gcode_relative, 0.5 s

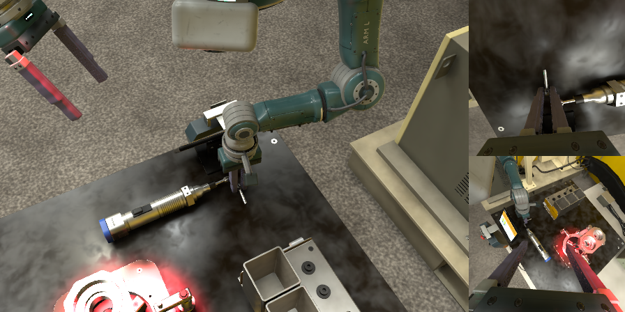R 337 -128 1072, 5 55 -84, 99 9 12, 80. L 211 75 713, -1 -1 -100, 61 -80 0, 12. Camera 706 227 1553, -55 -18 -81, -31 95 0

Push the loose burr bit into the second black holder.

T2 G91 G1 X1.8 Y0.7 Z15.0 A-0.8 B-0.7 C1.5 S0.3
